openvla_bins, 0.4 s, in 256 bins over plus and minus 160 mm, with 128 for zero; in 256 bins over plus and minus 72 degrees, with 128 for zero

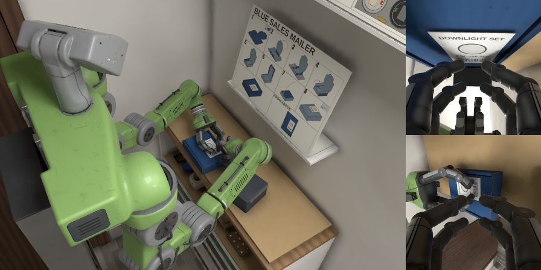R 83 63 1387, -34 4 94, 35 93 9, 15, tips 19 -15 147, 18 16 146, -18 15 147, -18 -16 147. L 48 53 1477, 40 92 -4, 87 -36 34, 21, tips 19 18 146, 18 -20 147, -18 -18 147, -18 18 147. Base. Camera 2050, 0 -69 -73

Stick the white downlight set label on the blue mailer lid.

128 128 128 128 128 128 30 128 128 128 128 128 128 128 128 128 128 128 128 129 130 127 129 127 128 49 128 128 128 128 129 128 128 128 128 128 128 128 128 128 128
